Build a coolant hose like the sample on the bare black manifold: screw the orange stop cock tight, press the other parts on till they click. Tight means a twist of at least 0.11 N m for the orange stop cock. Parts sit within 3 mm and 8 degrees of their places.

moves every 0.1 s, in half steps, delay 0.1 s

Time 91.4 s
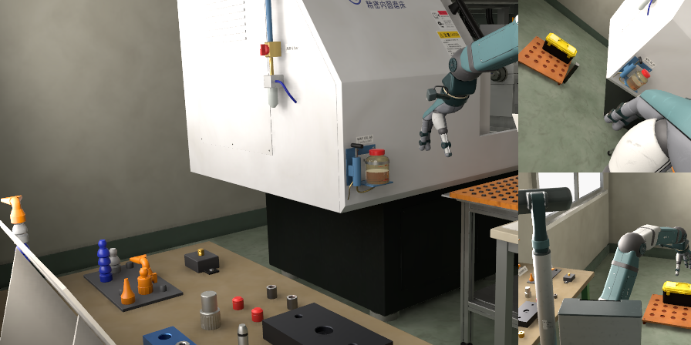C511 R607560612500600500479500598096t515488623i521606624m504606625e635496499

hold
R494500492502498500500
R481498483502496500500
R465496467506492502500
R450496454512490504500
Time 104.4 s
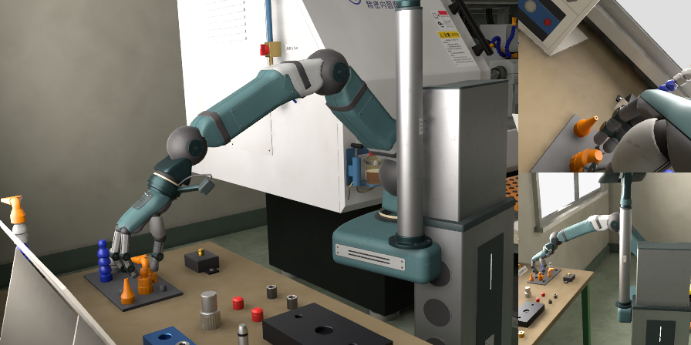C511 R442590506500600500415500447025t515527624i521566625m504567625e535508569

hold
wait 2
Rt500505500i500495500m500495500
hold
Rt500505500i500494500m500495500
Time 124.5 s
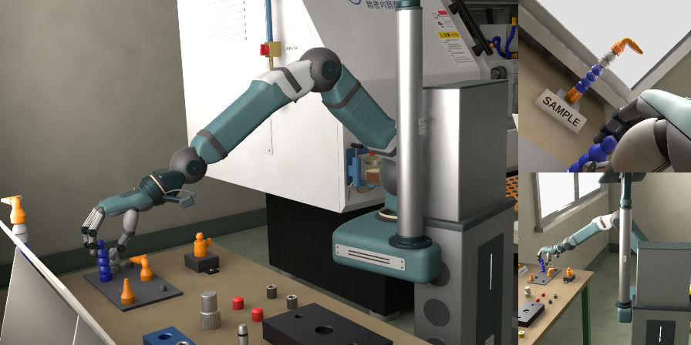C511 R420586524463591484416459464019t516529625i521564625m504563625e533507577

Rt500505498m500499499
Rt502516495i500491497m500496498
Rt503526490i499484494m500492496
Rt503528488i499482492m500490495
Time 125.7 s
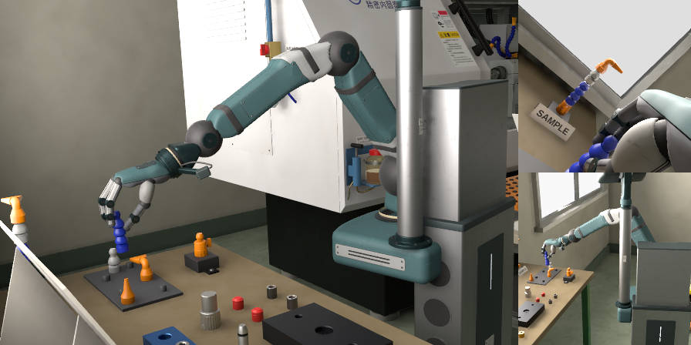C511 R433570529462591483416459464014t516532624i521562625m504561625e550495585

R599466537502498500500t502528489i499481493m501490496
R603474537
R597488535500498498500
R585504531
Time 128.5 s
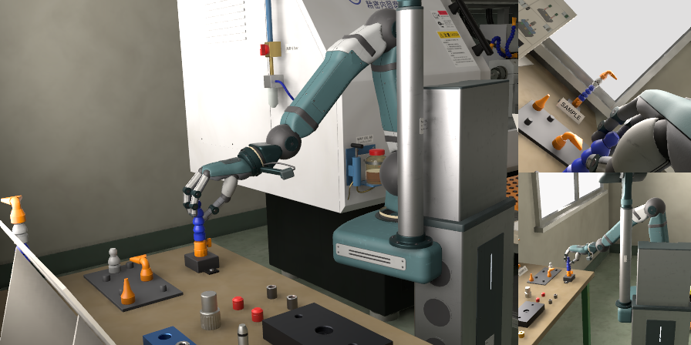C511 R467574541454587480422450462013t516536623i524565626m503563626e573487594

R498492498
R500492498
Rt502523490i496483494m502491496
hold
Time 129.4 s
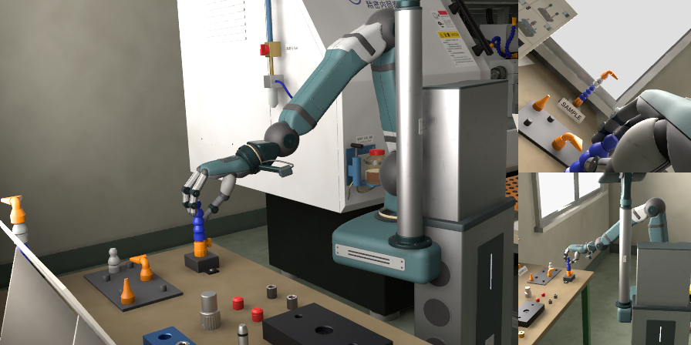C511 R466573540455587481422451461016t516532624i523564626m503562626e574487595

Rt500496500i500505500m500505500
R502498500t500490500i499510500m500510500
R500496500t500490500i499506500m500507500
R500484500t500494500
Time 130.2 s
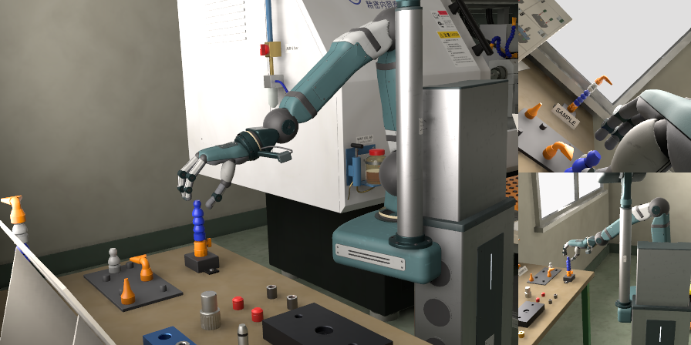C511 R466562540456588481421452461036t515521624i522572626m503572626e580487597

R466408497504502494500
R442420494504504492500
R422442490504506492500
R408476489502506490500
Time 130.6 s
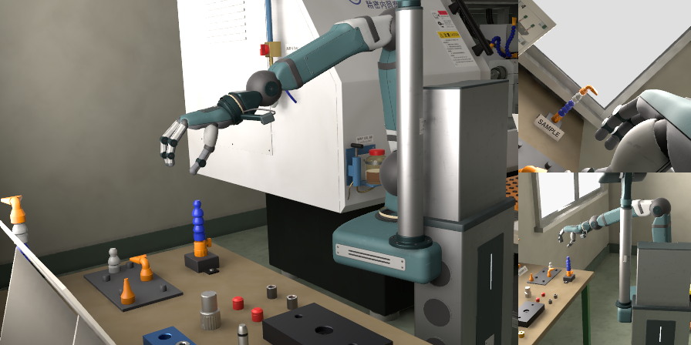C511 R455546539460590484418457462036t515521624i522572626m503572626e576487596

R402508489502506490500
R406538491504506492500
R412558493504504492500
R424572492502504492500
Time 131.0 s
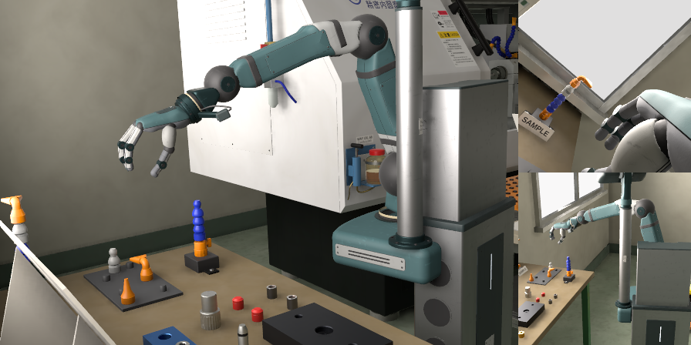C511 R437550537466593488414464464036t515521624i522572626m503572626e561490590

R434584492502504492500
R446592496502504494500
R458594497502502494500
R472588499502502496500
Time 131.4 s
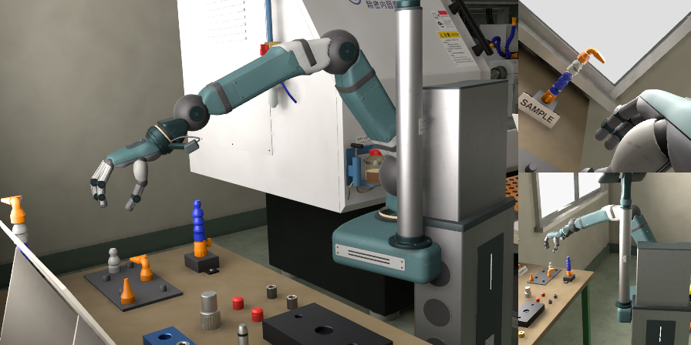C511 R425568536472596490411471466036t515521624i522572626m503572626e544498584

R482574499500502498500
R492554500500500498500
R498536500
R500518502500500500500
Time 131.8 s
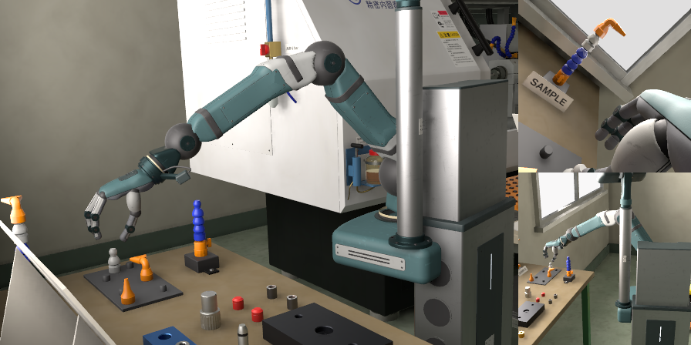C511 R421583535475596491410473466036t515521624i522572626m503572626e535504581

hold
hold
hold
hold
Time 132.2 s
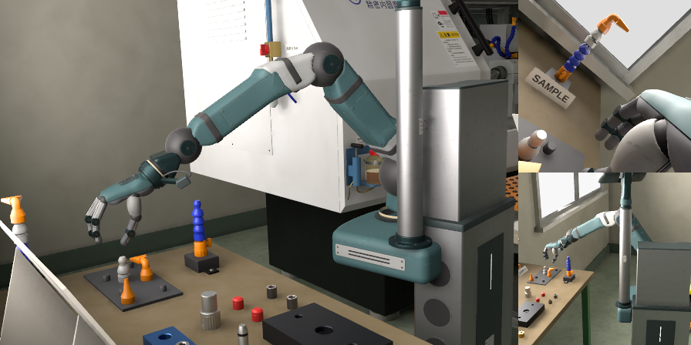C511 R421583536475596491410473467036t515521624i522572626m503572626e535504581

R504494490508494496500
R507490482516488489500
R507492480520484487500
R507496480522482487500
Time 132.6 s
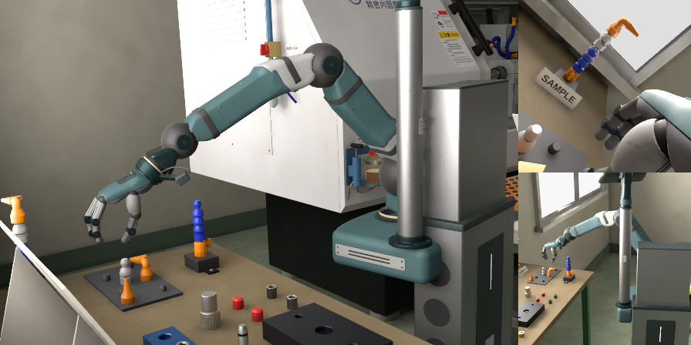C511 R422582533481598498411482458036t515521624i522572626m503572626e534505580

R507498480524480487500
R507500482524478487500
R507502484522478489500
R507502484520476491500
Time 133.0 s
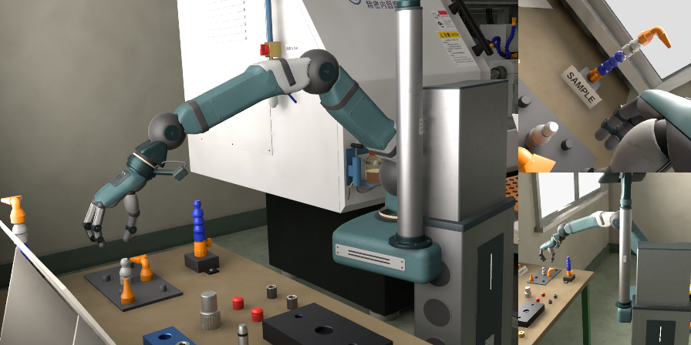C511 R424582530489599512418498443036t515521624i522572626m503572626e531509577

R507502482520476493500
R507506484520476493500
R506510486518476495500
R506514490514480498500
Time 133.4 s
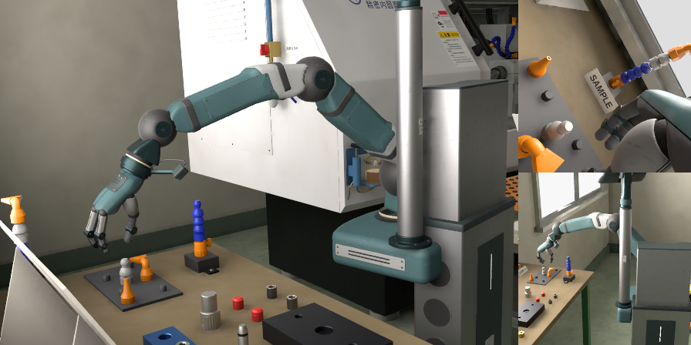C511 R426584527490596524430510430036t515521624i522572626m503572626e528513574

R504508494508488498500
hold
hold
R502496496496510494500
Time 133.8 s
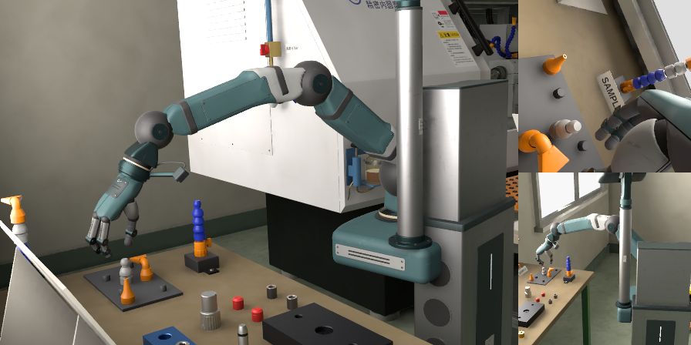C511 R426585526489596527434514426036t515521624i522572626m503572626e527514573

R502492492492520488500
R502494490490526486500
R502496492488528486500
R502498494488530486500
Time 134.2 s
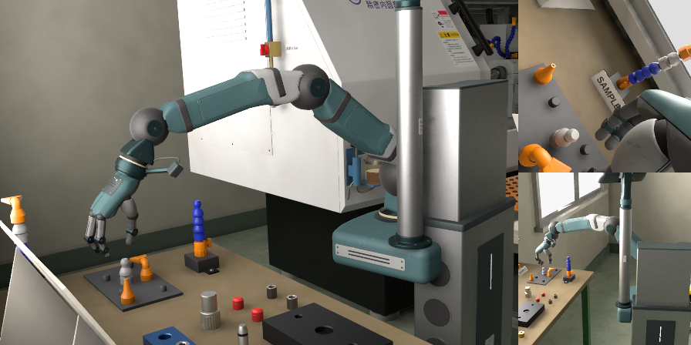C511 R427584524502598521423515438036t515521624i522572626m503572626e525516572

R502498496488530488500
R502498496488528490500
R502498496488528490500
R502498496488530490500
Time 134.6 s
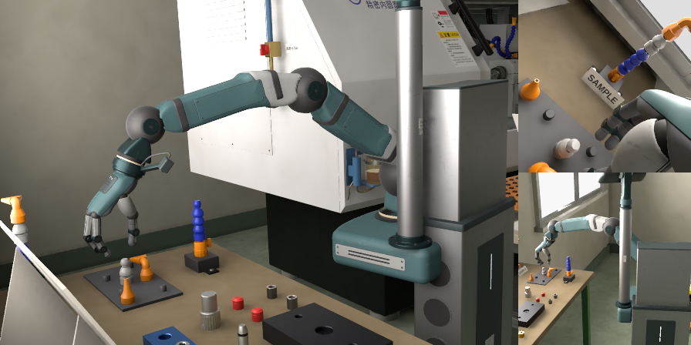C511 R428583523514599510413517454036t515521624i522572626m503572626e524518571

R502500496488530492500
R504500496488530492500
R504500498488530494500
R504500498486528494500
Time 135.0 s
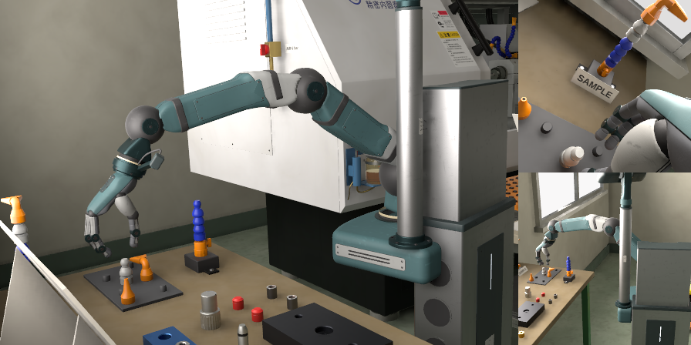C511 R428583521520598497406519472036t515521624i522572626m503572626e524517572

R504500496486528496500
R504500496486530496500
R504500496484530497500
R506504496486528496500
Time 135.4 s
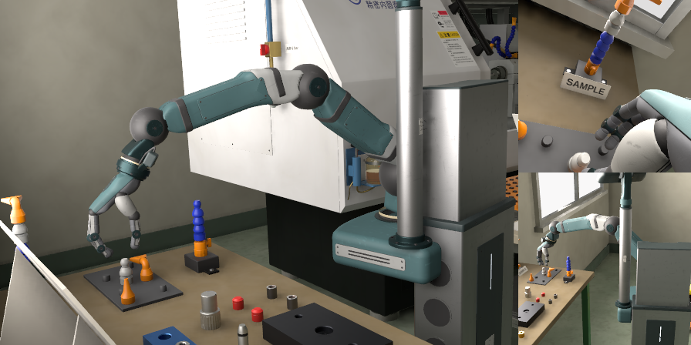C511 R429583520521596482402520491036t515521624i522572626m503572626e526515572

R506504494486524498500
R504502496492514500500
hold
hold
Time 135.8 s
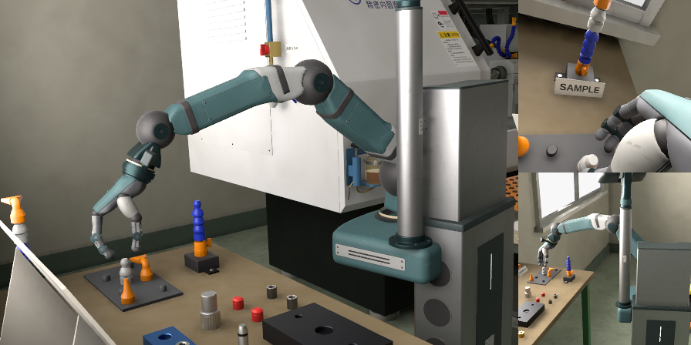C511 R430584519519595474402520501036t515521624i522572626m503572626e527513573

R500500500500500500500
R502502500
R502514500
R500526500500502500500
R500540500
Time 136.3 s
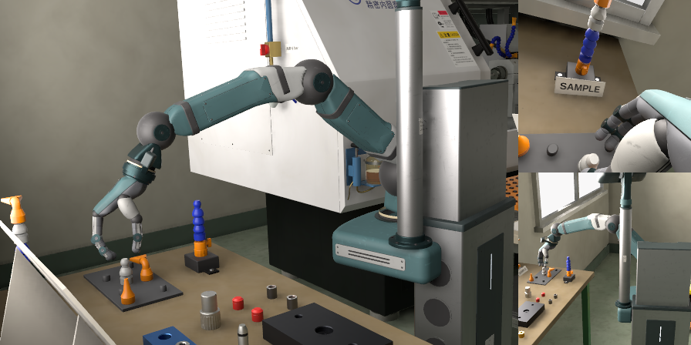C511 R430586519519595473402520501036t515521624i522572626m503572626e527514573

R500546500
R502540500500500500500
R500526500
R502514500
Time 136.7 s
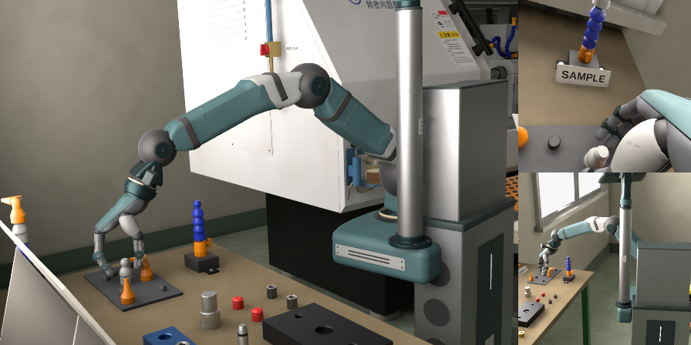C511 R430594519519594473402520502036t515521624i522572626m503572626e526515572

hold
Rm501500500
hold
Rt500505501i499494500m500494500
Rt500505500
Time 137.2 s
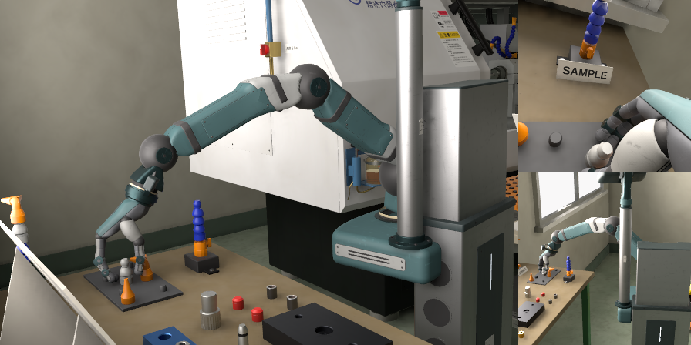C511 R430596519519594473402520502035t515521624i522572626m504571626e526515572

Rt500505500i500494500m500494500
Rt500505500i500494500m500494500
Ri500494500m500494500
Rt499505500i500494500m500494500
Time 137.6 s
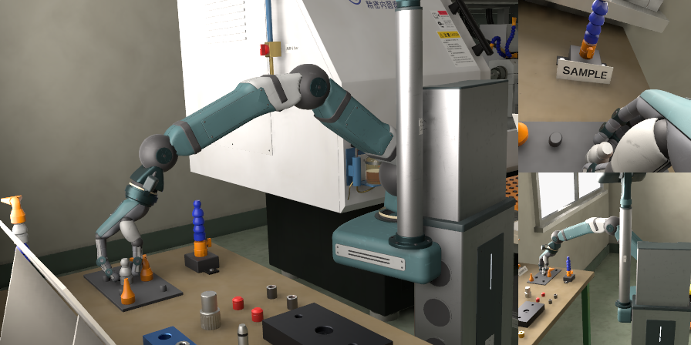C511 R430596519519594473402520502021t516527625i521563626m504563626e526516572

Rt499500500i500494500m500500499
Rt500507498i500496498m500496498
Rt501519494i499490496m500493497
Rt503529489i499485493m501490496
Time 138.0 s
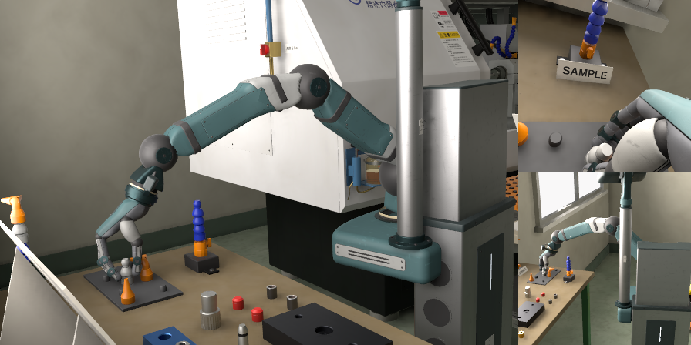C511 R430596519519594473402520502017t515528624i521560625m504562626e526515572

R500498500t502522493i499487495m501492497
R500486500
R500470502
R504450504
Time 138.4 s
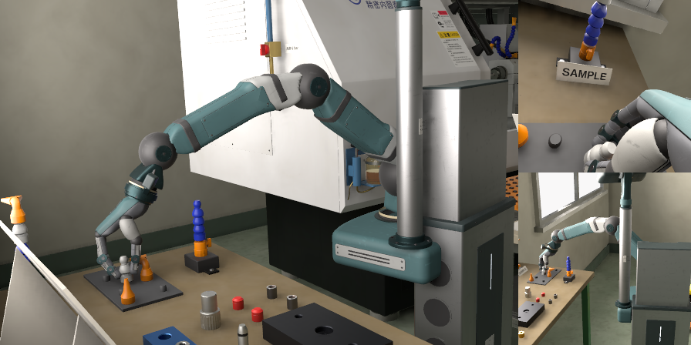C511 R430594519519594473402520502016t515530624i521560625m504562626e526515572

R510436508
R522422513
R535416521
R547418531500502500500
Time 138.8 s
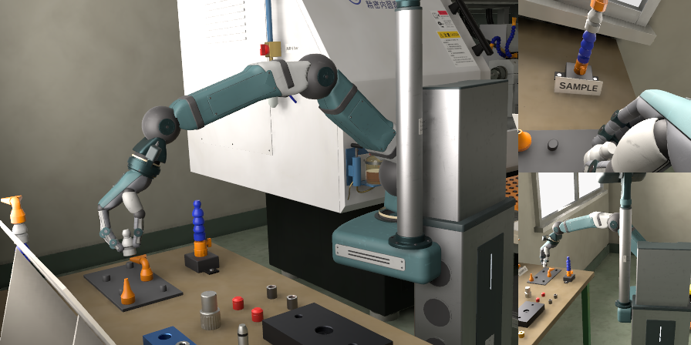C511 R435577521519594473402520502016t515530624i521560625m504562626e533508575

R555426536t503523492i499485494m500490496
R563436540t503526490i499483493
R569444544502502498500t503529489i499482492m500489495
R574452548
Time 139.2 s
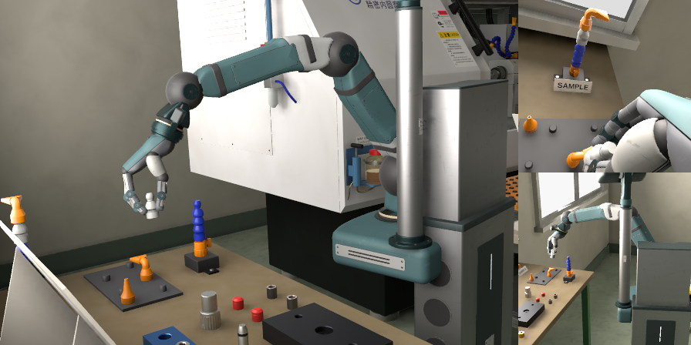C511 R447563530518594473402520503015t516530624i521560625m503561625e547497583

R574462548500502498500t503528489
R567476544500502498500
R557490536500502498500
R539504525
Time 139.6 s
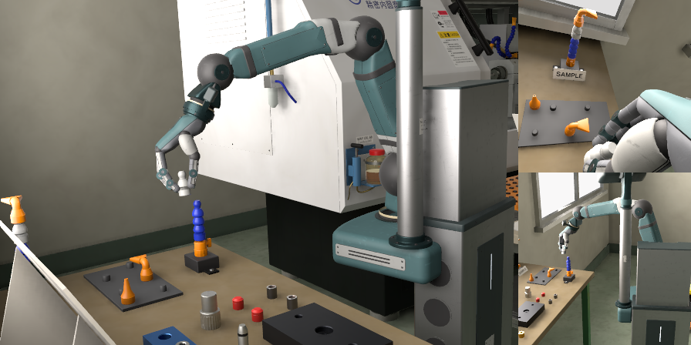C511 R460558538518594472402520505015t516531624i520560625m503561625e559491588

R520512515t502525491i500483493m502490496
R508510506t501522492i500485494m502491496
R502504502t501519494i500487495m501492497
hold
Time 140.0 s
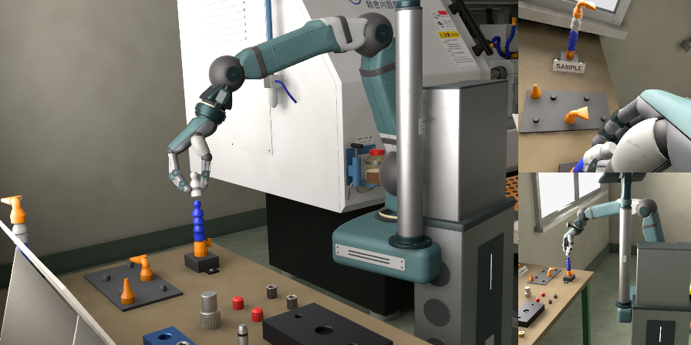C511 R464560540518594472402520505015t516530624i521560625m504561625e564489591

R500500500500500500500
R500500500500498500500t501521493i499486495
R500500500504490504500t501522492m501491496
R500500498508482506500
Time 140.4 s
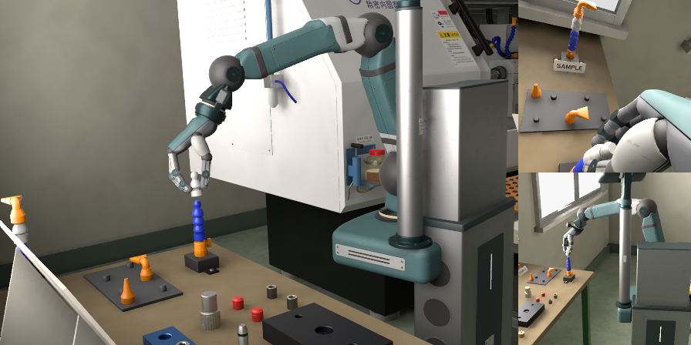C511 R464560540518595474402519503015t516530624i522560625m504561626e564489591

R502500498510478508500
R502500496510476510500
R502500496510476510500
R502500496510476510500
